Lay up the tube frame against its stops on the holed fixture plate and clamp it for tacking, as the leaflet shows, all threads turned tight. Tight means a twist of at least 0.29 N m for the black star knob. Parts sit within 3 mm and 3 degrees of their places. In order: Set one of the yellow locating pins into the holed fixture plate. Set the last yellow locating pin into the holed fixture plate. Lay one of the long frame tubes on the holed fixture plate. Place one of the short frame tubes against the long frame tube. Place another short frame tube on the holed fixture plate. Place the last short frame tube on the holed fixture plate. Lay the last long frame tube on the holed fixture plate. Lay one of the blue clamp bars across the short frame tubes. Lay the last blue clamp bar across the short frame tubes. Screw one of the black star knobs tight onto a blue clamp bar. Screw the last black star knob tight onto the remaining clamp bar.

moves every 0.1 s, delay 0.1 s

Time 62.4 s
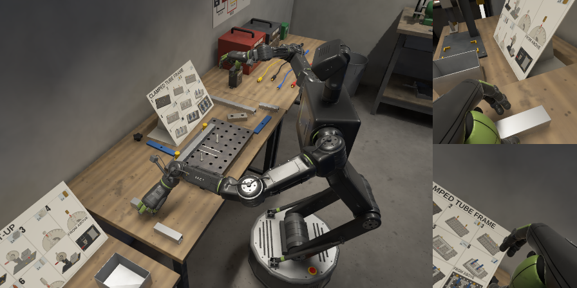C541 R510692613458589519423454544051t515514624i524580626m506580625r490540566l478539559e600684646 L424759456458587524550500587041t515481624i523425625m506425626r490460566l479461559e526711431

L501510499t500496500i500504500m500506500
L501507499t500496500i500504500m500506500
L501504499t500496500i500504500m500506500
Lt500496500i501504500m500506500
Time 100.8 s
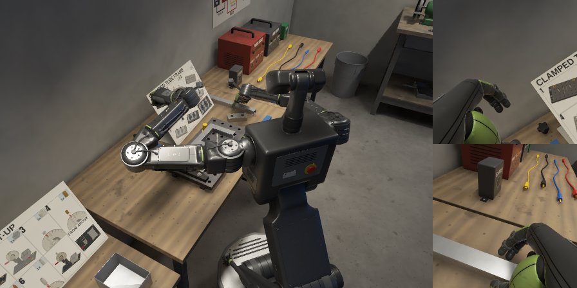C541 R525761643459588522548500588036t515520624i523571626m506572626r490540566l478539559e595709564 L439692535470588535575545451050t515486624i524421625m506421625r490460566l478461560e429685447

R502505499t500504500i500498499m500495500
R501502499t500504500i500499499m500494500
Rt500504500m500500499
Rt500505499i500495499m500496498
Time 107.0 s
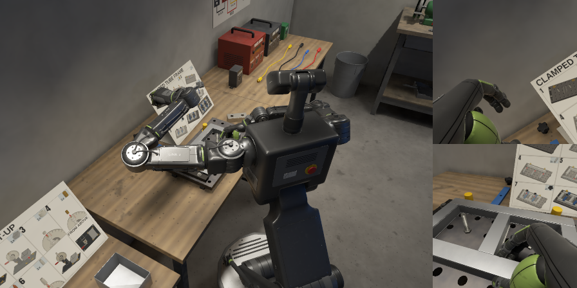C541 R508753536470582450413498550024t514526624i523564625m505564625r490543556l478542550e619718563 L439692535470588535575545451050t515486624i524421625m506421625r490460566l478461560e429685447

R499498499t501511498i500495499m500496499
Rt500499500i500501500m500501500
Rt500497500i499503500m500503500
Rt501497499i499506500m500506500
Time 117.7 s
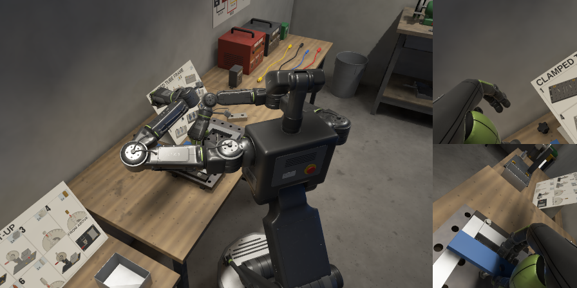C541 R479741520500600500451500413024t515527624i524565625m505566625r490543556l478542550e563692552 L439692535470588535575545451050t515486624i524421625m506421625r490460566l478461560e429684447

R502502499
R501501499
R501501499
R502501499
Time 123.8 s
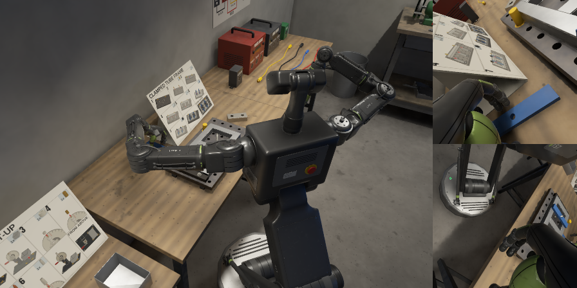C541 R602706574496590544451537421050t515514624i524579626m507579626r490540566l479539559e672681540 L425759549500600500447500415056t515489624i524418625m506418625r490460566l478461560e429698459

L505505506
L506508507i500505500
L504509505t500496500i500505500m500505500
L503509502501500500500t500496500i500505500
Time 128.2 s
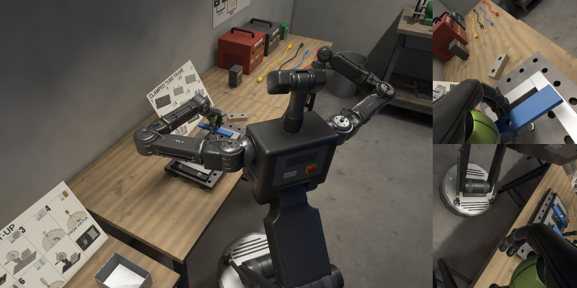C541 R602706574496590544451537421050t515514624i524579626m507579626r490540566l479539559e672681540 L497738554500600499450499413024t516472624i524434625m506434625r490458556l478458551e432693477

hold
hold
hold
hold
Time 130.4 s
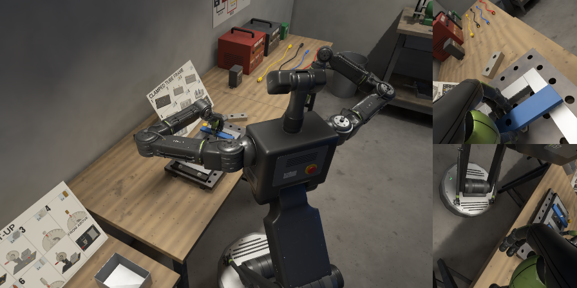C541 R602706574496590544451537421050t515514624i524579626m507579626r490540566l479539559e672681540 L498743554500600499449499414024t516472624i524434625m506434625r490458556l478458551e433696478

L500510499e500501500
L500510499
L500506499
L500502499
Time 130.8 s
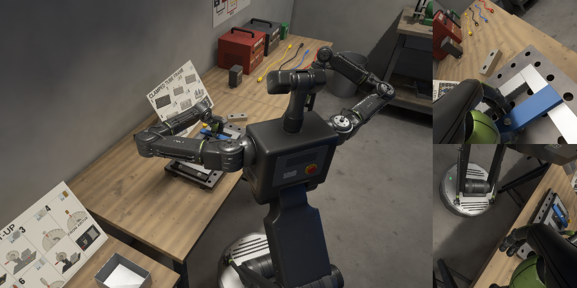C541 R602706574496590544451537421050t515514624i524579626m507579626r490540566l479539559e672681540 L498747554500600499449499414024t516472624i524434625m506434625r490458556l478458551e433696478

hold
Lt503463483r499499500
hold
L500499499t502471489i498514496m499516494r500499500
Lt500490498i499505499m500506499r501500500
L500498499t500501500i500499500m500499500
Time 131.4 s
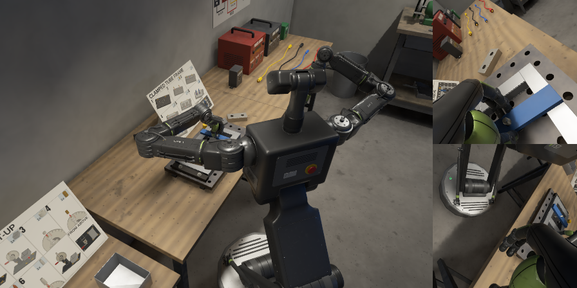C541 R602706574496590544451537421050t515514624i524579626m507579626r490540566l479539559e672681540 L498748554500600499449499414024t516473624i524434625m506434625r490457556l478458551e433697478

Lt500503500i500497500m500497500r500501500
Lt500504500i500495500m500495500
Lt500514499i500486499m500486499r500502503l501502502
Lt500512500i500490500m500489500r500502507l501503503
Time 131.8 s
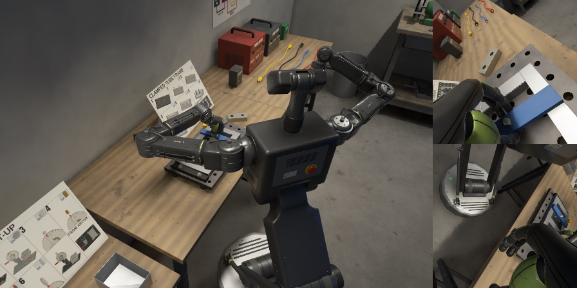C541 R602706574496590544451537421050t515514624i524579626m507579626r490540566l479539559e672681540 L498748554500600499449499414030t515476624i524431625m506431626r490458556l478458551e433697478

Lt500508500l500502506
Lt500501500m500499500l500500504
L499497498501500500500t500504500i500496500m500496500r500500502l500500503
L496487497504500501500t500508500i500491500m500492500r500500502l501500502
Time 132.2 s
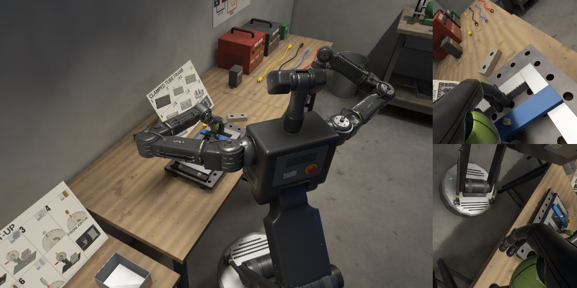C541 R602706574496590544451537421050t515514624i524579626m507579626r490540566l479539559e672681540 L498748554500600499449499414052t515487624i524420625m506420626r490460563l478461556e433697478

L490477494508499501500i500492500m500492500
L476474489511497502500r500500502l500500502
L462476484512496503500
L455480482513495504500l500500501
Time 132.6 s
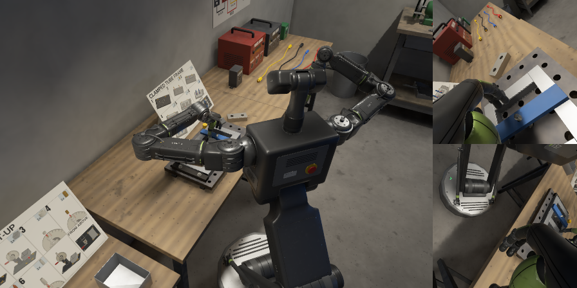C541 R602706574496590544451537421050t515514624i524579626m507579626r490540566l479539559e672681540 L493740552498599510451507413067t515494624i524412625m506412626r490460565l479461558e430694470

L453483481513495505500
L453484482512495506500
L453484483510494506500
L454485484506494506500
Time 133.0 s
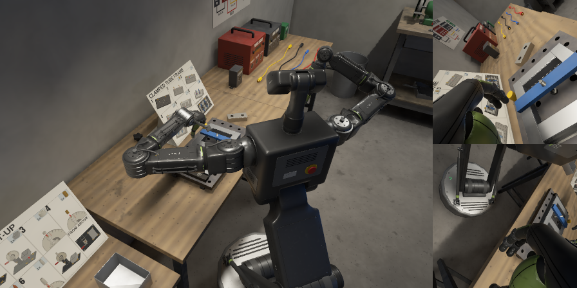C541 R602706574496590544451537421050t515514624i524579626m507579626r490540566l479539559e672681540 L472732545489595528456521413068t515495624i524412625m506412626r490460566l479461559e429691445

L453485485503494505500
L451486488501494504500
L450489492500493503500
L449492497499493502500
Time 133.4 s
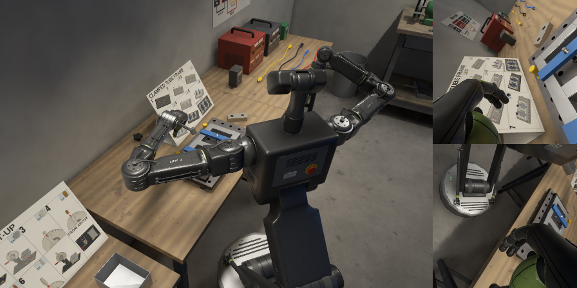C541 R602706574496590544451537421050t515514624i524579626m507579626r490540566l479539559e672681540 L451726540480592533463524410068t515495624i524412625m506412626r490460566l479461559e432688430

L449497501499493502500
L450502507499492500500
L452508514499492498500
L456514522497493495500
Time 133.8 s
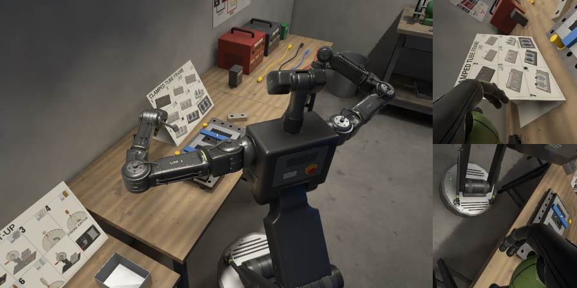C541 R602706574496590544451537421050t515514624i524579626m507579626r490540566l479539559e672681540 L429725540475592529472522406068t515495624i524412625m506412626r490460566l479461559e432688429

L460519528495493493500
Re500501500 L465523533492493491500e492506549
L468525535491493489500e495505556
L471523535491494490500
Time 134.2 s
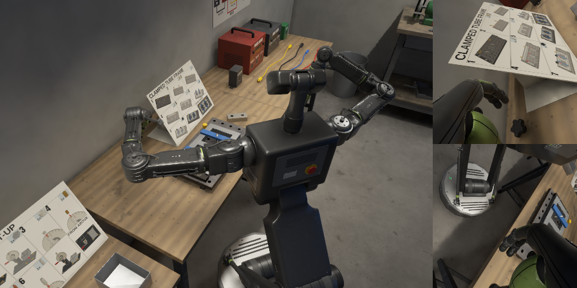C541 R602706574496590544451537421050t515514624i524579626m507579626r490540566l479539559e672681540 L413732549481596522483519403068t515495624i524412625m506412626r490460566l479461559e429691445

L473525534491494491500
L478524529492495493500
L483523523493496494500
L486522519494496496500
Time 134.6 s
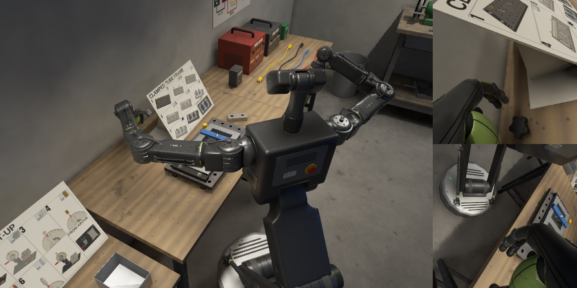C541 R602706574497590544451537421050t515514624i524579626m507579626r490540566l479539559e672682540 L400744565496600506494505400068t515495624i524412625m506412626r490460566l479461559e430695471

L492522512496497498500
L497521505
L499513501
hold
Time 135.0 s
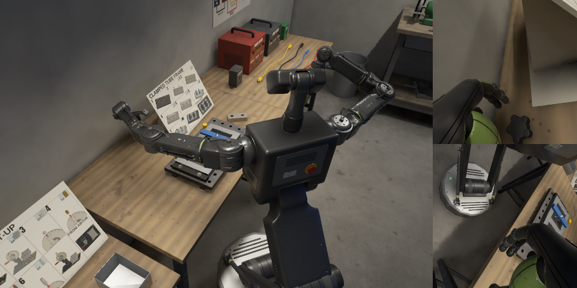C541 R602706574496590544451537421050t515514624i524579626m507579626r490540566l479539559e672682540 L395754571500600499498499400068t515495624i524412625m506412626r490460566l479461559e436699487

hold
hold
hold
hold
L501498500
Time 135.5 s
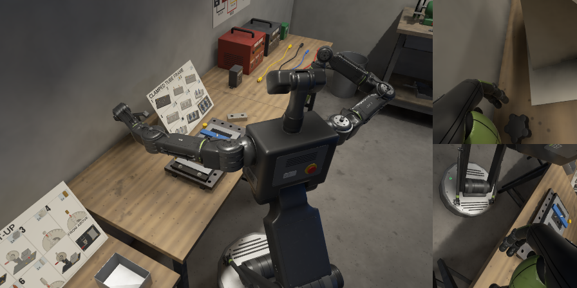C541 R602706574496590544451537421050t515514624i524579626m507579626r490540566l479539559e672682540 L395755571500600499498499400068t515495624i524412625m506412626r490460566l479461559e437699487

L501497500
hold
hold
hold
L501502498501499500500t500495500i500505500m500505500
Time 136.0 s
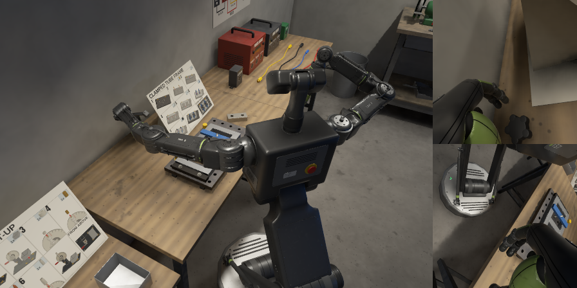C541 R602706574496590544451537421050t515514624i524579626m507579626r490540566l479539559e672682540 L395755571500600499498499400068t515495624i524412625m506412626r490460566l479461559e437699487

L502505498501498500500
L501508497t500495500i500505500m500505500
L501509498t500495500i500505500m500505500
L501509499500499501500t500496500i500505500m500505500
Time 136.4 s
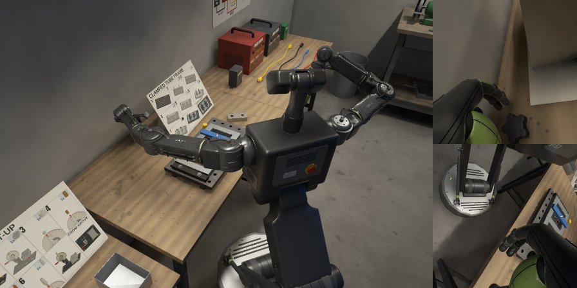C541 R602706574496590544451537421050t515514624i524579626m507579626r490540566l479539559e672682540 L396757571500600500500500400059t515491624i524417625m506416626r490460566l479461559e436700486

L501508499t500496500i500505500m500505500
L501506498500500500500t500496500i500505500m500505500
L501503499t500496500i500505500m500505500
L501501500t500496500i500505500m500506500
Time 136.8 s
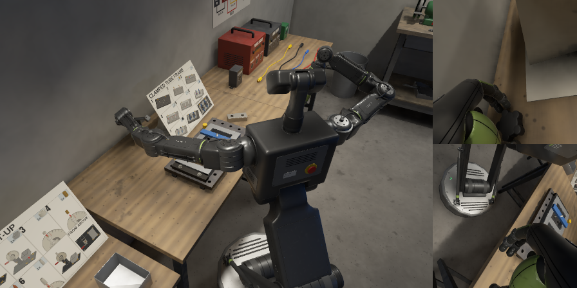C541 R602706574496590544451537421050t515514624i524579626m507579626r490540566l479539559e672682540 L396761570500600500501500400049t515486624i524423625m506422626r490460566l479461559e436702486

Lt500496500i500505500m500506500
Lt500496500i500505500m500506500
Lt500496500i500505500m500506500
Lt499500500i500501500m500506500
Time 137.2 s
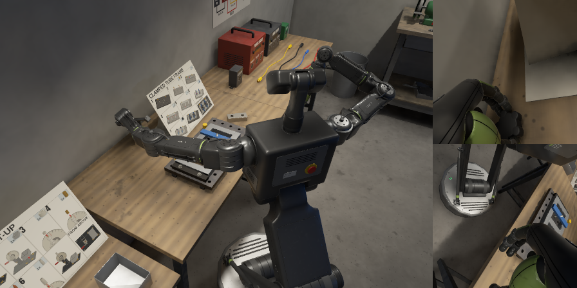C541 R602706574496590544451537421050t515514624i524579626m507579626r490540566l479539559e672682540 L396762571500600500500500400038t515482624i524428626m506429626r490460566l479461559e437703486

Lt500492499i499504499m500503498
Lt501477495i499510497m500509496r500500498l500500498
Lt502471492i499512497m500510495r500500497l501500497
Lt502473493m500511496
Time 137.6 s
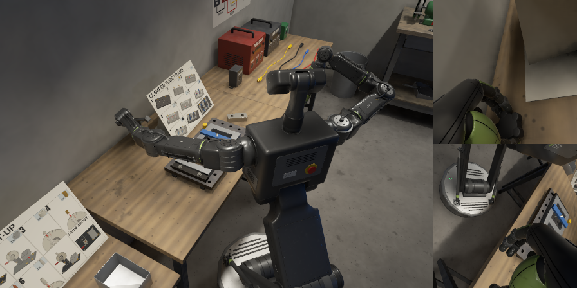C541 R602706574496590544451537421050t515514624i524579626m507579626r490540566l479539559e672682540 L396762571500600500500500400034t515481624i524431625m506432625r490460565l479461559e437703486

Lt503473492i498514496m500514495r500500497l501499497
L501494499i497516496r500500497
L501487498t503473492l500500498
L504478494501501501500t503472491r499500497l500500498
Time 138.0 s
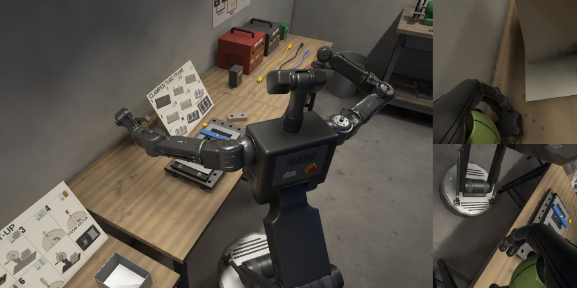C541 R602706574496590544451537421050t515514624i524579626m507579626r490540566l479539559e672682540 L396761570500600500500500400031t515478624i525430625m506433625r491460561l479460555e437702486

L511469487502503503500t503471491i497516495l500500498e485483466
L518468478504504505500t504470491i497517495m499513495r500499497l500499498e482481451
L524474470506506506500t504469490i497518495m499515495r500499498l500499498
L530481466507507507500t504465488i496520494m500516494r500499498
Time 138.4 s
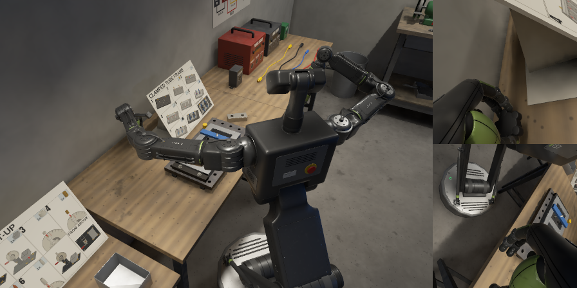C541 R602706574496590544451537421050t515514624i524579626m507579626r490540566l479539559e672682540 L399750566495600503497503400031t515478624i525431625m506433625r490460559l479460553e431696472

L538485467507508507500t504465487r500499499l500499499
L545487470508509507500i496521493m500513494l500499499
R501500500 L550488477509509507500t504465487r500499499
L554489483509509507500
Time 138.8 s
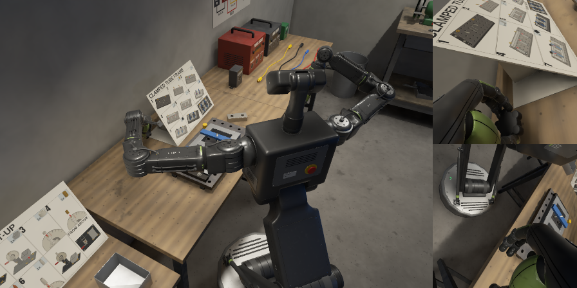C541 R602706574496590544451537421050t515514624i524579626m507579626r490540566l479539559e672682540 L414744552485598515485513402030t516477624i525430626m506436625r490459557l478459551e428692448

L557491488508510507500
L556492492508509506500r499499499
L554493495508508505500
L549494497507508504500
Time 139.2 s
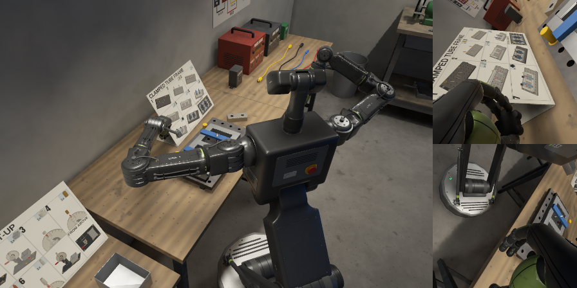C541 R602706574496590544451537421050t515514624i524579626m507579626r490540566l479539559e672682540 L437740547478593530470523407029t516477624i525430626m505436624r490458556l478458551e430691436

L538495498506506503500
L526497499504504501500
L513499500502502500500
L504499500
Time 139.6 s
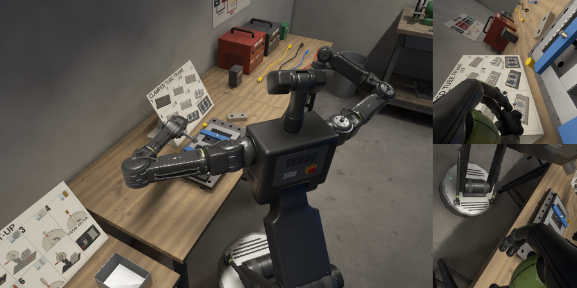C541 R602706574496590544451537421050t515514624i524579626m507579626r490540566l479539559e672682540 L454738546477589540461529413029t516477624i525430626m505436624r490457556l478458551e430691435

hold
L500499499
B500499501
B502497507
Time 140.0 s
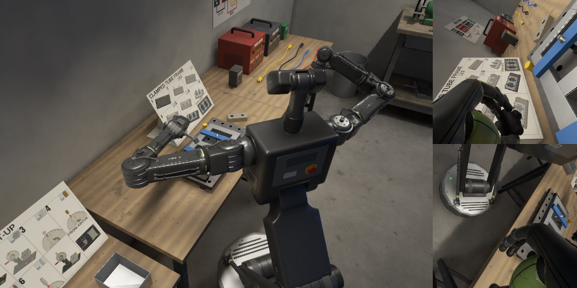C541 R602706574496590544451537421050t515514624i524579626m507579626r490540566l479539559e672682540 L455738547477588541461530413029t516477624i525430626m505436624r490457556l478458551e430691436

Lt502466487i496522492m501512495 B506493518
B510487530
B514482541
B518478552
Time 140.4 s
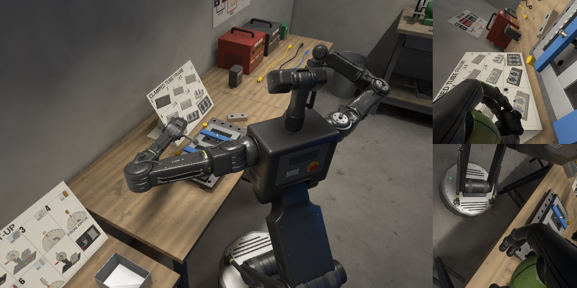C541 R597706580494589544456537418050t515514624i524579626m507579626r490540566l479539559e670682549 L452738543475588539466530411029t516477624i524430625m505436625r490457556l478458551e434691432

B521475561
B523472567
B525470572
B527468576
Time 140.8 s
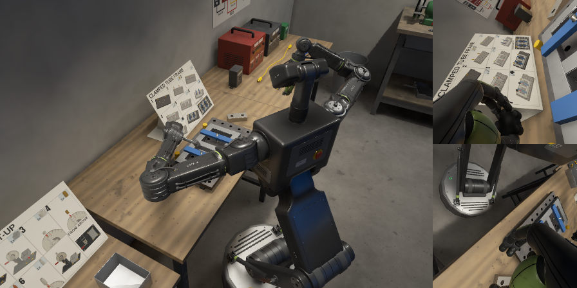C541 R582706597485590542472537411050t515514624i524579626m507579626r490540566l479539559e659682578 L446738534468588534484530406029t516477624i524430625m505436625r490457556l478458551e448691422

B528468578
B527469577
B526469576
B524471571
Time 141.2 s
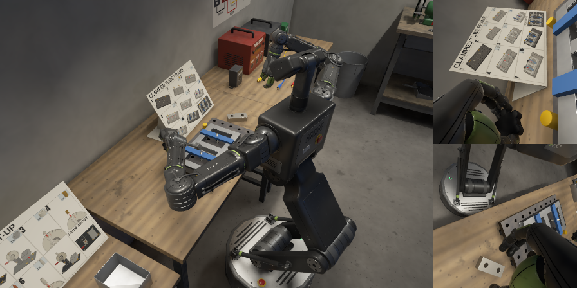C541 R559706614476590537493537407050t515514624i524579626m507579626r490540566l479539559e638682613 L441738521461588525506530405029t516477624i524430625m505436625r490457556l478458551e468691412

B522473564
B519477556
B516480547
B512485536
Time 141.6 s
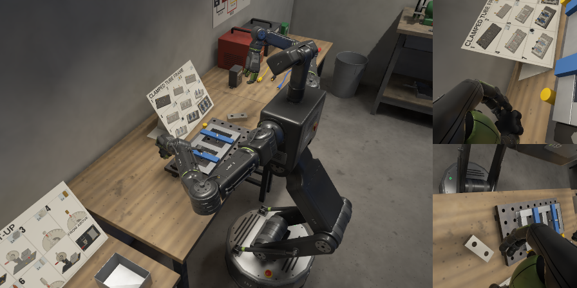C541 R537706624470590532511537408050t515514624i524579626m507579626r490540566l479539559e615682638 L439738511457588517523530407029t516477624i524430625m505436625r490457556l478458551e487691408

B508490525
B504495513
hold
hold
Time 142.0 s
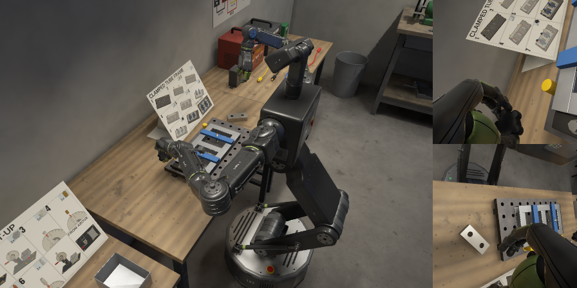C541 R529706626468590530516537408050t515514624i524579626m507579626r490540566l479539559e603682647 L439738507456588515529530409029t516477624i524430625m505436625r490457556l478458551e495691407

Lt501466487i497523492
hold
hold
hold
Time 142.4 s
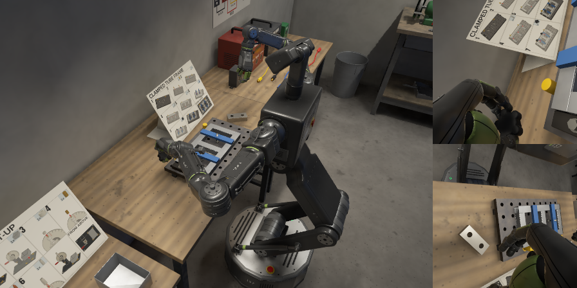C541 R530706625468590530516537409050t515514624i524579626m507579626r490540566l479539559e604682647 L439738506456588515529530409029t514477624i525430625m505435625r490457556l478458551e495691407

hold
L502499500
L510497503499502497500
L519495507497504494500
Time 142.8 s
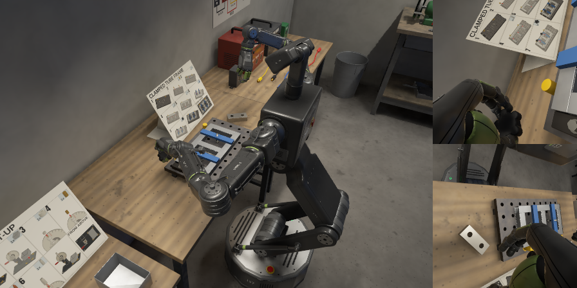C541 R530706625468590530516537409050t515514624i524579626m507579626r490540566l479539559e604682647 L439738506456589515529529409029t514477624i525430625m505435625r490457556l478458551e495691407

L528492512496506491500
L535491515495508489500t505466487
L539490516495509487500
L540490516494508487500
